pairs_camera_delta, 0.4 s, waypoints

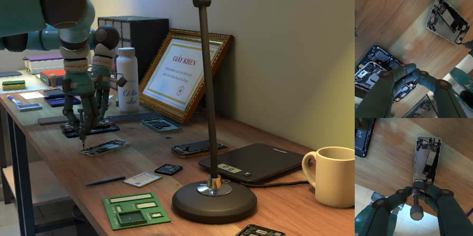R -245 26 1248, 3 97 25, 84 11 -54, 4, tips 0 -11 145, 12 10 146, -12 11 146. L -242 1 1399, -17 98 0, -34 -6 -94, 0, tips 0 5 145, 12 -3 147, -12 -5 146. Base. Camera 391, -2 -97 -25

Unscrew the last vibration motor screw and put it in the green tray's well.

R: position x=-1 y=+3 z=-2 rotation rx=-1.6 ry=-48.1 rz=-12.0 grip=-4 thumb thumb_x=+0 thumb_y=+21 thumb_z=-11 index index_x=+0 index_y=-14 index_z=-6 middle middle_x=+0 middle_y=-19 middle_z=-9 | L: position x=+0 y=+0 z=+0 thumb thumb_x=+0 thumb_y=-2 thumb_z=+0 index index_x=+0 index_y=+2 index_z=-1 middle middle_x=+0 middle_y=+1 middle_z=-1 | base forward=+0 left=+0 turn_left=+0.0
